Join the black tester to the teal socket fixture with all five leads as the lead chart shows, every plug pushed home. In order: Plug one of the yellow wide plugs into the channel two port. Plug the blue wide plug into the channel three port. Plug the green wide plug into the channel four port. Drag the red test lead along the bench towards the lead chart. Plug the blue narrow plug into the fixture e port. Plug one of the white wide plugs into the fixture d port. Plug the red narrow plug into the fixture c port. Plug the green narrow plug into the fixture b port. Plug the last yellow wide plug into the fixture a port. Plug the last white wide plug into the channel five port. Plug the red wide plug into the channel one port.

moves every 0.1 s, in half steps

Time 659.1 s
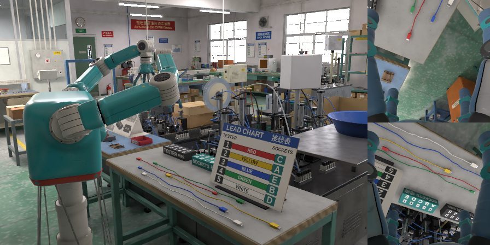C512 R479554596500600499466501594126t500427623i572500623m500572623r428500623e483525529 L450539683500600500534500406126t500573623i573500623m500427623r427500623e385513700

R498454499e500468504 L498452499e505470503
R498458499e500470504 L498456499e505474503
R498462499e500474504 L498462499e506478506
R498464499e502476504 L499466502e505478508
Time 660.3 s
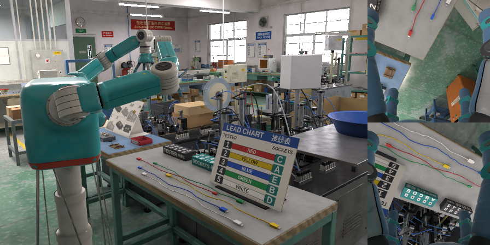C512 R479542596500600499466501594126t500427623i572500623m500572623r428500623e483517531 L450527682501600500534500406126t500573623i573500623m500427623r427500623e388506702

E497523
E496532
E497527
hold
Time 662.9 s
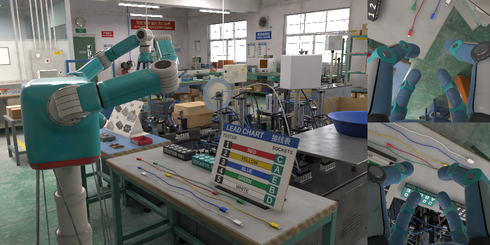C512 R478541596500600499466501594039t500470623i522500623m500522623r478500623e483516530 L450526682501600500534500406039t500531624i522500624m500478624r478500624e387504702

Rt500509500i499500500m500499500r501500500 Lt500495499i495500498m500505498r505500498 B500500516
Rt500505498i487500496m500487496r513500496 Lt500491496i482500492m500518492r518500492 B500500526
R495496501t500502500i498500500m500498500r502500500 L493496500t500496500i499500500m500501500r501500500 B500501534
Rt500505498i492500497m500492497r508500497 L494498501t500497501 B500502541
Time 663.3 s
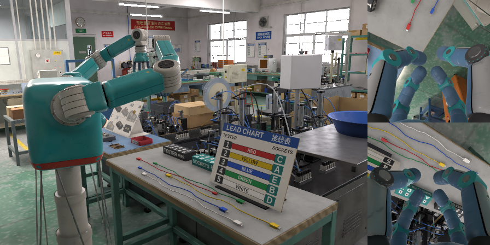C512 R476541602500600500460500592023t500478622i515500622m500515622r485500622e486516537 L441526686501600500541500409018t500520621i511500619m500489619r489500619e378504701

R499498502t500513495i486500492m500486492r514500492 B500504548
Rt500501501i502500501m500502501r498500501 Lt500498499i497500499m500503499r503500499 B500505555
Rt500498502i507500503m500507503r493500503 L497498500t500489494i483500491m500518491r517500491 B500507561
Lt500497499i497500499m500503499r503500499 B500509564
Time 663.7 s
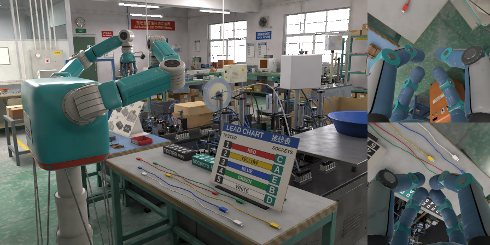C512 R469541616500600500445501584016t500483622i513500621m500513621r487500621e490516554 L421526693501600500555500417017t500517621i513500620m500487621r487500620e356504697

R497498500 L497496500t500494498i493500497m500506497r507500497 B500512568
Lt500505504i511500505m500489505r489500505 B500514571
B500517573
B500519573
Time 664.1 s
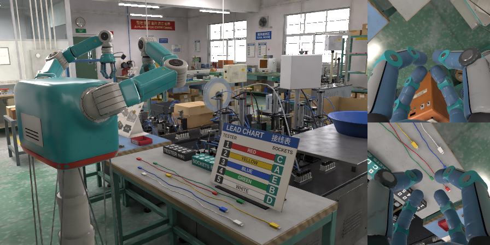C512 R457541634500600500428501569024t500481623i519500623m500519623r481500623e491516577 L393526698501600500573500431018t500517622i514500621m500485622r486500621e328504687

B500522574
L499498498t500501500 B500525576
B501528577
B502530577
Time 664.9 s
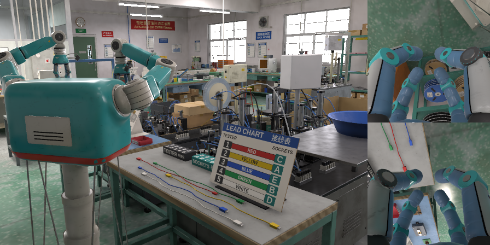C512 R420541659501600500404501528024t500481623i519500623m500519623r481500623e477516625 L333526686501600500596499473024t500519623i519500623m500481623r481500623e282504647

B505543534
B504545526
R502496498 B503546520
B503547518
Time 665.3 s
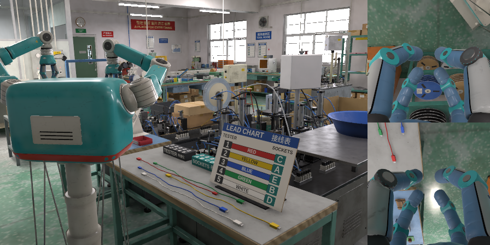C512 R410541664501600500401501516024t500481623i519500623m500519623r481500623e470516637 L321526681501600500599499485024t500519623i519500623m500481623r481500623e274504635

B502548515
L498496498 B502550502
hold
B507550496
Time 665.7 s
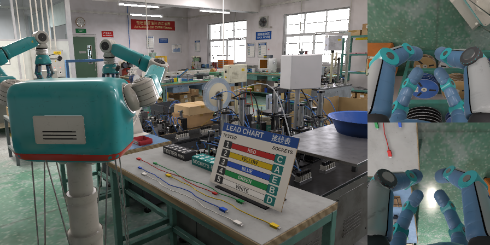C512 R407541666501600500401501512024t500481623i519500623m500519623r481500623e468516641 L317526679500600500599500489024t500519623i519500623m500481623r481500623e272504631

B517550496
B529550486
L503504514 B539549481
B548548479
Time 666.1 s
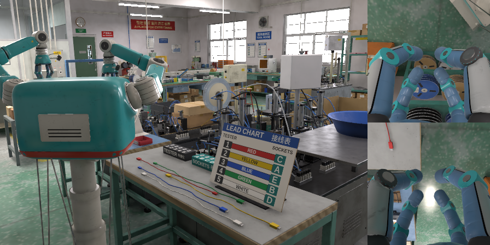C512 R404540678501600500400501509024t500481623i519500623m500519623r481500623e466516655 L314526688501600501600499492024t500519623i519500623m500481623r481500623e271504640

R504500502 B555547478
B560546478
B563545478
L502498500 B564544477
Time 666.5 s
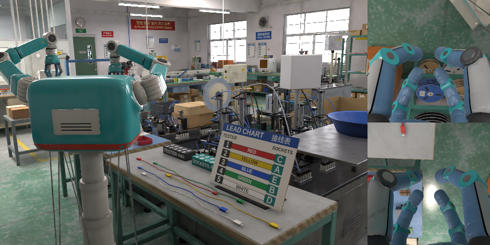C512 R407541704501600500400501509024t500481623i519500623m500519623r481500623e469516681 L316526714500600501600500492024t500519623i519500623m500481623r481500623e273504665

B563543477
B558542477
B552541477
B545540476
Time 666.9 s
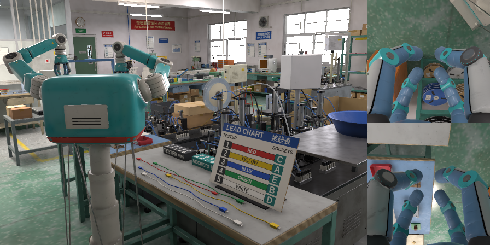C512 R409541729500600500400501508024t500481623i519500623m500519623r481500623e471516706 L318526739500600500600500492024t500519623i519500623m500481623r481500623e275504690

B534540476
B523539476
B512539476
B504539470
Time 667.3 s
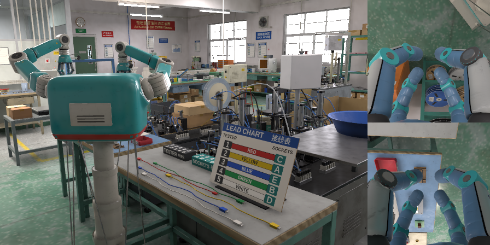C512 R411541739501600500400501510024t500481623i519500623m500519623r481500623e472516715 L320526750501600500600499491024t500519623i519500623m500481623r481500623e276504701

B500539467
B499537472
B499535468
L496498500 B500534454
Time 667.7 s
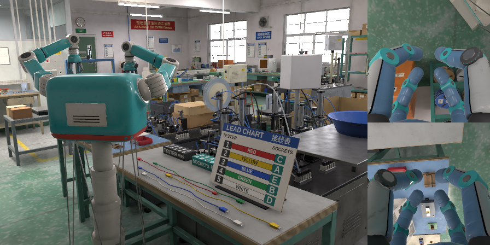C512 R421541736501600500402501522024t500481623i519500623m500519623r481500623e480516705 L333526758501600500598499479024t500519623i519500623m500481623r481500623e284504715

R502496496 L504496498 B500533445
B499531437
R504498499 B499529433
L500498498 B499526437
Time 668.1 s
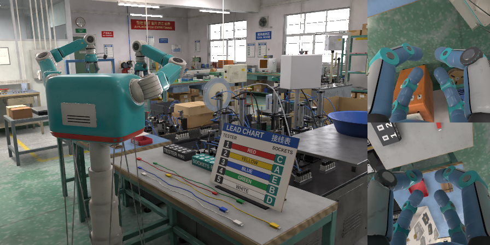C512 R439541728500600500409500541024t500481623i519500623m500519623r481500623e490516686 L357526767500600500591500460024t500519623i519500623m500481623r481500623e300504735

L498498499 B500523436
B501521437
B502519438
B502517443
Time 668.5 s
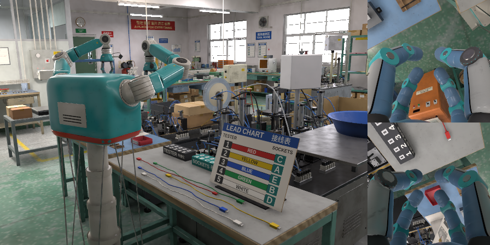C512 R454541717500600500418500558024t500481623i519500623m500519623r481500623e495516666 L381526771501600500582500443024t500519623i519500623m500481623r481500623e319504751

B502515452
B503513465
B504511477
L497498499 B504511486
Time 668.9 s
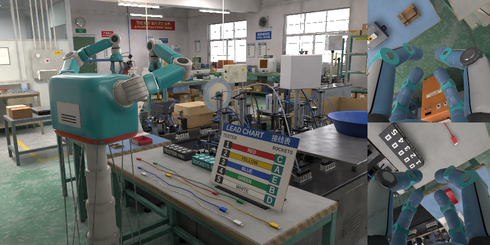C512 R461541710500600500425500566024t500481623i519500623m500519623r481500623e497516655 L394526772501600500576500435024t500519623i519500623m500481623r481500623e330504758

R497496499 L495496496
hold
hold
hold
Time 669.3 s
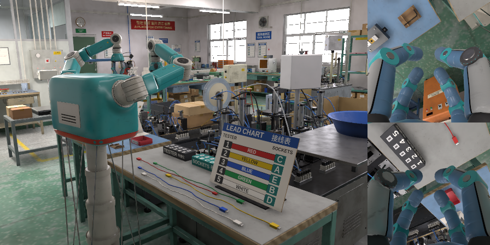C512 R461541710500600500425501567024t500481623i519500623m500519623r481500623e497516655 L395526772501600500575500434024t500519623i519500623m500481623r481500623e331504759

hold
R499498498
hold
hold
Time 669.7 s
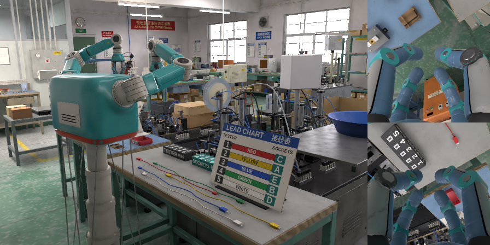C512 R462541710500600500426501567024t500481623i519500623m500519623r481500623e497516654 L395526772501600500575500434024t500519623i519500623m500481623r481500623e331504760

L499498498
B500500500 E498500
E483501
E455503
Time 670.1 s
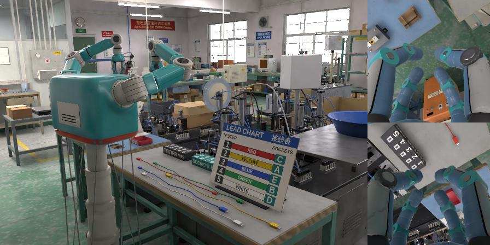C512 R462541710500600500426501567024t500481623i519500623m500519623r481500623e497516654 L395526772501600500575500434024t500519623i519500623m500481623r481500623e331504760

E426506
E409507
E414506
L497496497 E441504
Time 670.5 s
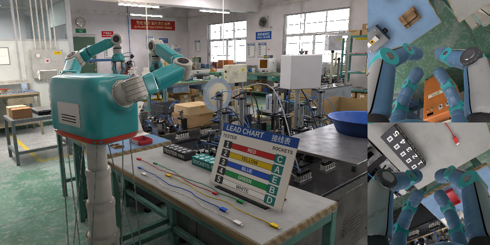C512 R462541710500600500426501567024t500481623i519500623m500519623r481500623e497516654 L396526772501600500575500434024t500519623i519500623m500481623r481500623e332504760

R497496498
L497496498
hold
hold
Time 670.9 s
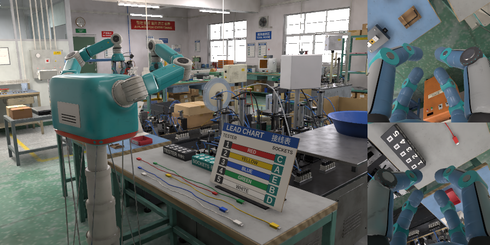C512 R462541710500600500426501567024t500481623i519500623m500519623r481500623e497516654 L395526772501600500575500434024t500519623i519500623m500481623r481500623e331504760

hold
hold
R519516465497496498500e530492469
R541536429491492495500e560486436
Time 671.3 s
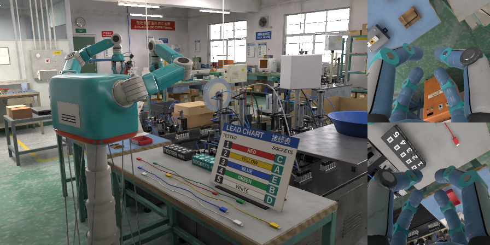C512 R463542707501600498425502566024t500481623i519500623m500519623r481500623e500515652 L395526772501600500575499434024t500519623i519500623m500481623r481500623e331504760

R553542413489490495500e563474421
R551540414488490497500e552468419
R548540417489492495500e545472419
R547540419489492495500e539486425
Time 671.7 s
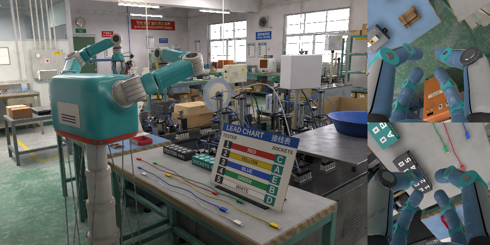C512 R475552688505599490421510560024t500481623i519500623m500519623r481500623e512509634 L395526772501600500575500434024t500519623i519500623m500481623r481500623e331504760

R548542417488492497500e533490427
R551544416488492497500e531498427
R550542418489490495500
R552542419487490494500
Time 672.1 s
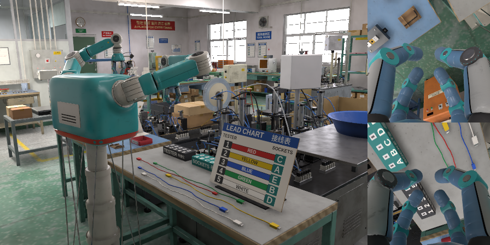C512 R486562670508598482417517553024t500481623i519500623m500519623r481500623e519509618 L395526772501600500575500434024t500519623i519500623m500481623r481500623e331504760

R559542423487492494500
R565544429489492495500
R569544434489490495500
R571544434487490494500
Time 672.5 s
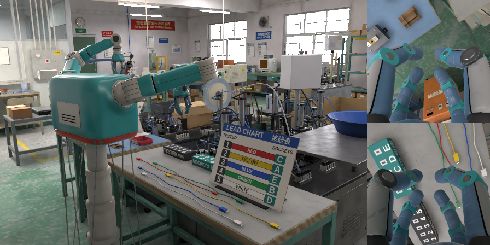C512 R500572654513596474414524545024t500481623i519500623m500519623r481500623e524515602 L395526772501600500575500434024t500519623i519500623m500481623r481500623e331504760

R571544434487492494500
R571542434490492494500e501510437
R568542431490490494500
R565540429489490495500
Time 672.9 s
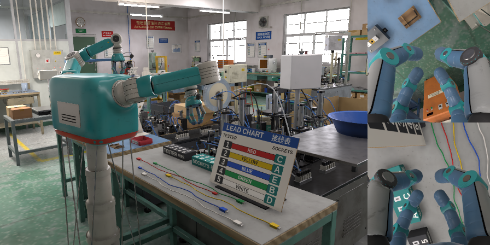C512 R516582639519593467412531537024t500481623i519500623m500519623r481500623e524518588 L395526772501600500575500434024t500519623i519500623m500481623r481500623e331504760

R562540426489492495500
R559540423490492494500 L501498498
R555540419490492494500
R550540415489492495500
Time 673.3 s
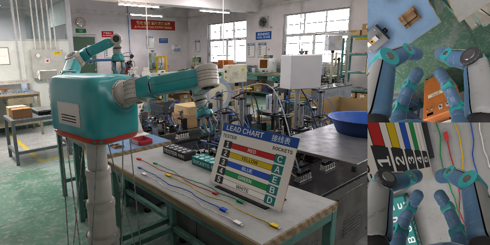C512 R529592622524589461411537528024t500481623i519500623m500519623r481500623e522521575 L396526772501600500575500434024t500519623i519500623m500481623r481500623e331504760

R543540411489492495500
R538538411490492494500
R532538407489492495500
R528540405489492495500
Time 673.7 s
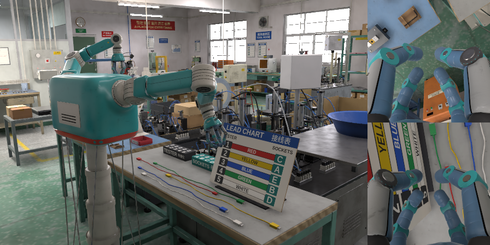C512 R538601602529584455411541520024t500481623i519500623m500519623r481500623e518521562 L395526772501600500575500434024t500519623i519500623m500481623r481500623e331504760

R525540405491492495500
R522540403490490496500
R524540404489490495500
R527540406489492495500
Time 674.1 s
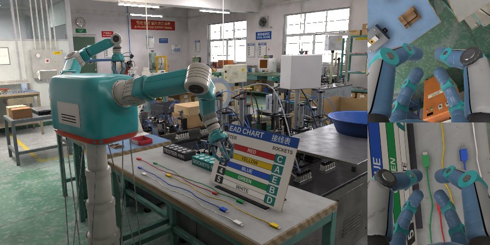C512 R544610581535580451411545510024t500481623i519500623m500519623r481500623e512521553 L395526772501600500575500434024t500519623i519500623m500481623r481500623e331504760

R533542408489492495500
R537542413489490495500
R541542415490492494500
R544542417490492494500
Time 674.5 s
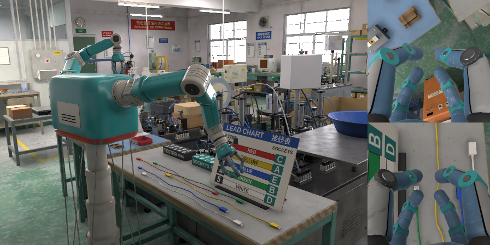C512 R552620561541574447413548500024t500481623i519500623m500519623r481500623e511522550 L395526772501600500575500434024t500519623i519500623m500481623r481500623e331504760

R544538424492494498500
R543534430494496499500
R538532434497496498500
R534530441
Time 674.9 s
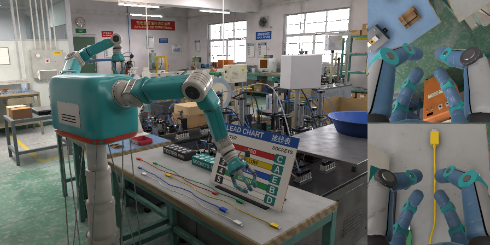C512 R562629545544571445413550495024t500481623i519500623m500519623r481500623e512527551 L395526772501600500575500434024t500519623i519500623m500481623r481500623e331504760

R532526444
R532526444
R532526444e510524513
R531526446
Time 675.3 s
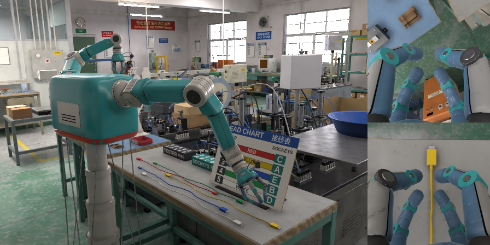C512 R569635533544571445413550495024t500481623i519500623m500519623r481500623e514532553 L395526772501600500575500434024t500519623i519500623m500481623r481500623e331504760

R534526448
R529524450
R517514468
hold
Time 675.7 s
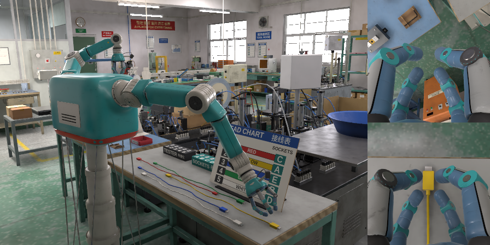C512 R575641523544571445413550495024t500481623i519500623m500519623r481500623e515539555 L396526772501600500575500434024t500519623i519500623m500481623r481500623e331504760

hold
R500496500
hold
R500500500
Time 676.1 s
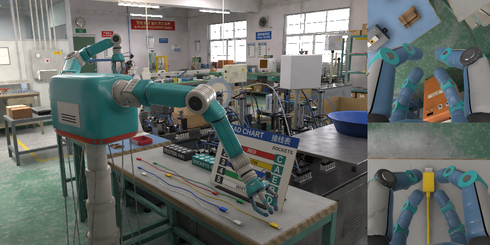C512 R575640523544571445414550494024t500481623i519500623m500519623r481500623e515539555 L395526772501600500575500434024t500519623i519500623m500481623r481500623e331504760

R499516502500502500500
R499532502
R500536500500502500500
R500530500
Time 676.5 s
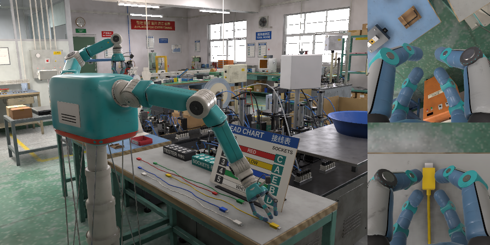C512 R575646523544571444413550496024t500481623i519500623m500519623r481500623e516545557 L395526772501600500575500434024t500519623i519500623m500481623r481500623e331504760

R500522500
R500514500
R500510500
R498510499
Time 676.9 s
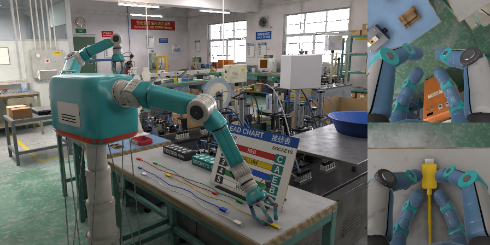C512 R575650523544571444414550496023t500481623i519500623m500518623r482500623e516549558 L395526772501600500575500434024t500519623i519500623m500481623r481500623e331504760

hold
Rm500503501
Rr497500501
R497506501500500500500m500505502r496500502
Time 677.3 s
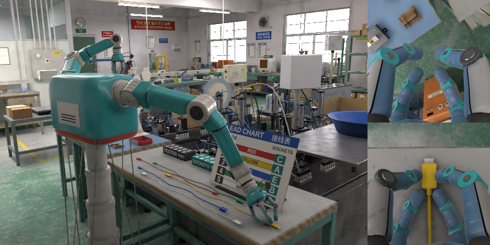C512 R575650523544570444414550496022t500481623i519500623m500516622r484500622e516550559 L395526772501600500575499434024t500519623i519500623m500481623r481500623e331504760

Rr495500502
Rm500506502
Rt500504500i496500500m500500502r500500502
R497508501t500505500i495500500m500498501r502500501
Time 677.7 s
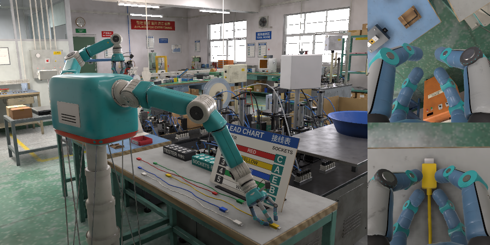C512 R575650523544570444414551496021t500481623i518500623m500516622r484500622e516550559 L395526772501600500575499434024t500519623i519500623m500481623r481500623e331504760

R497510501t500505500i495500500r503500501
R498510499t500505500i494500500m500497501r503500501
R498510499t500505500i494500500m500503501r498500501
R498510499t500505500i494500500
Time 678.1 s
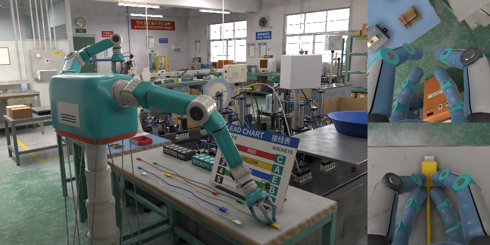C512 R575651523544570444414551496010t500488623i512500624m500511622r489500622e516551559 L395526772501600500575499434024t500519623i519500623m500481623r481500623e331504760

R498512499t500505500i494500499m500504501
Rt500505500i498500499
Rt500505500
Rt500505497i490500495m500497499r504500498
Rt500507496i487500494m500494498r506500498
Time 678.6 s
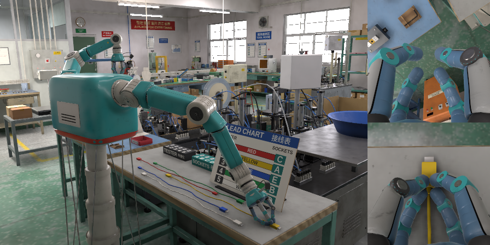C512 R575651523544570444414551496006t500492624i511500624m500511621r489500621e516551559 L395526772501600500575499434024t500519623i519500623m500481623r481500623e331504760

hold
hold
R497506501
R497498501
R497492501
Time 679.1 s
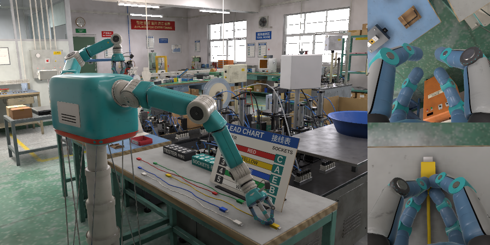C512 R575651523544570444414550496001t500495622i508500624m500509621r489500622e516550559 L395526772501600500575500434024t500519623i519500623m500481623r481500623e331504760

R498486499r507500497
R498476499i490500495
R498468499t500505497i489500494m500494497r508500496
R501464498t500506496i487500493m500493496r509500495
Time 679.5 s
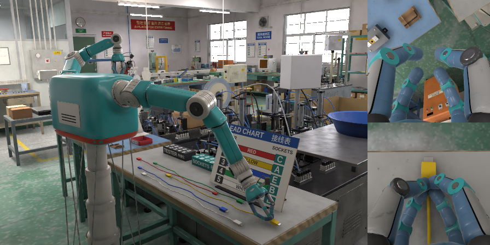C512 R575646523544570444414550496001t500495622i507500623m500510621r490500622e516545557 L395526772501600500575500434024t500519623i519500623m500481623r481500623e331504760

R500464500t500507496i486500492m500491495r510500494
R498476499t500508495i485500491m500490494r511500493
Ri484500490m500489494r512500493
Rt500509495i483500489m500488493r514500492
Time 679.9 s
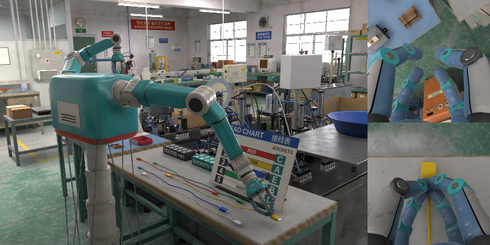C512 R575642523544570444414550496001t500496622i507500623m500510621r490500622e516541555 L395526772501600500575500434024t500519623i519500623m500481623r481500623e331504760

R500498500t500510494i482500488m500487492r515500491
Rt500511493i481500487m500485491r516500490
Rt500511493i479500486m500484490r517500489
Rt500512492i478500485m500483489r518500488
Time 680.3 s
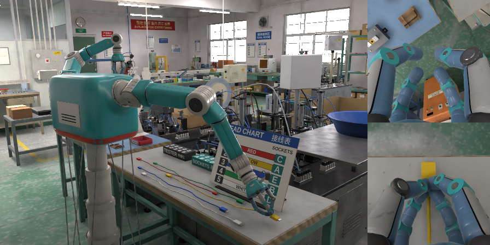C512 R575642523544570444414550496000t500496621i506500623m500509621r490500622e516541555 L395526772501600500575500434024t500519623i519500623m500481623r481500623e331504760

R500498500i477500484m500482488r519500487
Rt500513491i476500483m500481487r521500486
Rt500514490i475500482m500480486r522500485
Rt500515490i475500481m500479485r523500484
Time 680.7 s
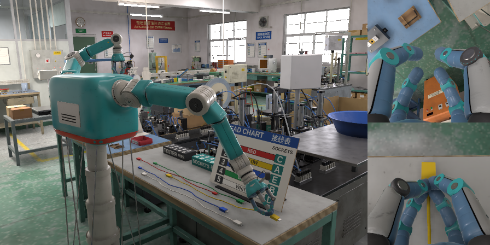C512 R575642523544570444414550496000t500497621i506500623m500509621r490500622e516541555 L395526772501600500575500434024t500519623i519500623m500481623r481500623e331504760

Rt500515489i474500479m500478484r524500483
R489484514503500502500t500516489i473500478m500477483r525500482
R469460539509500508500i472500478
R453444558512500512500
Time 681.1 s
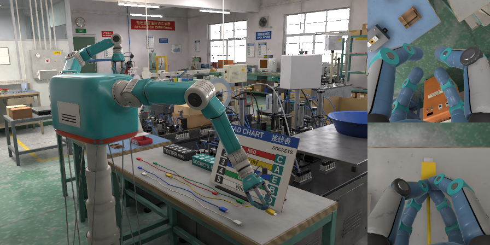C512 R571636529541574447412547498000t500497621i506500623m500509621r490500622e514535553 L396526772501600500575500434024t500519623i519500623m500481623r481500623e331504760

R447442564512500512500t500516488i471500476m500475481r526500480
R445448567514500511500t500518486i469500473m500473479r528500477
R444458571516500512500t500519485i468500472m500473478r529500476
R442470579515500514500i467500471m500472477r530500475
